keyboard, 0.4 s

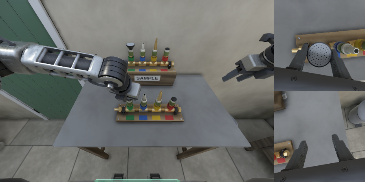R 415 272 310, 0 94 34, 100 0 0, 54. L -35 342 266, 11 93 36, 95 1 -31, 46. Base. Head 0 49. Camera 496, 0 75 66, 100 0 0

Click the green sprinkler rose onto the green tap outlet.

L> f8 w2 x10
